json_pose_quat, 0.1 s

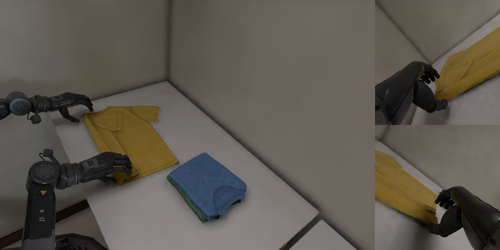R 343 -14 45, 53 0 -85, 85 0 53, 52, tips 15 13 125, 21 81 126, 4 81 126, -12 81 122, -28 84 110. L 343 329 47, 53 0 -85, -85 -1 -53, 55, tips 15 -12 124, 21 -82 125, 4 -82 125, -13 -83 122, -28 -85 110. Base. Camera 194 -532 682, 48 60 -64, 82 -57 8
{"right": {"position": [0.343, -0.014, 0.045], "rotation": [0.196, 0.679, 0.680, 0.195], "gripper": 0.052, "thumb": [0.015, 0.013, 0.125], "index": [0.021, 0.081, 0.126], "middle": [0.004, 0.081, 0.126], "ring": [-0.012, 0.081, 0.122], "little": [-0.028, 0.084, 0.110]}, "left": {"position": [0.343, 0.329, 0.047], "rotation": [0.194, -0.682, 0.677, -0.196], "gripper": 0.055, "thumb": [0.015, -0.012, 0.124], "index": [0.021, -0.082, 0.125], "middle": [0.004, -0.082, 0.125], "ring": [-0.013, -0.083, 0.122], "little": [-0.028, -0.085, 0.110]}, "base": [0.000, 0.000, 0.000]}

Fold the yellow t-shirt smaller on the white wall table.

{"right": {"position": [0.333, -0.013, 0.048], "rotation": [0.188, 0.681, 0.681, 0.191], "gripper": 0.057, "thumb": [0.015, 0.011, 0.125], "index": [0.021, 0.082, 0.126], "middle": [0.004, 0.082, 0.126], "ring": [-0.012, 0.082, 0.122], "little": [-0.028, 0.085, 0.110]}, "left": {"position": [0.333, 0.329, 0.051], "rotation": [0.191, -0.683, 0.678, -0.194], "gripper": 0.060, "thumb": [0.015, -0.009, 0.124], "index": [0.021, -0.085, 0.125], "middle": [0.004, -0.085, 0.125], "ring": [-0.013, -0.084, 0.122], "little": [-0.028, -0.086, 0.110]}}
